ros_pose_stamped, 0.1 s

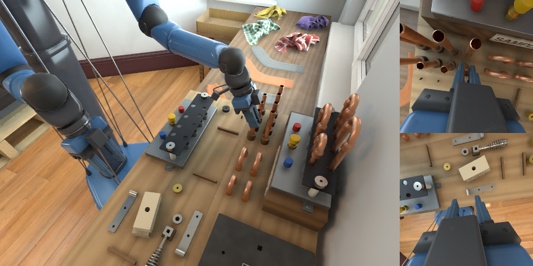R 388 -281 148, 38 0 -93, 0 -100 0, 40. L 666 66 82, 42 0 -91, 0 -100 0, 14. Base. Camera 736 -473 628, -30 59 -75, 91 42 -3
right_pose: {position: {x: 0.3877, y: -0.2811, z: 0.1479}, orientation: {x: -0.981, y: -0.001, z: -0.193, w: 0.000}}
right_gripper: {position: 0.0400}
left_pose: {position: {x: 0.6660, y: 0.0662, z: 0.0822}, orientation: {x: -0.977, y: -0.002, z: -0.214, w: 0.001}}
left_gripper: {position: 0.0136}
base: {forward: 0.0000, left: 0.0000, turn_left: 0.000}

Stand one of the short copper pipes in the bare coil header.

right_pose: {position: {x: 0.3877, y: -0.2811, z: 0.1480}, orientation: {x: -0.981, y: -0.001, z: -0.193, w: 0.000}}
left_pose: {position: {x: 0.6661, y: 0.0662, z: 0.0866}, orientation: {x: -0.977, y: -0.002, z: -0.215, w: 0.001}}
left_gripper: {position: 0.0000}
base: {forward: 0.0000, left: -0.0002, turn_left: 0.000}
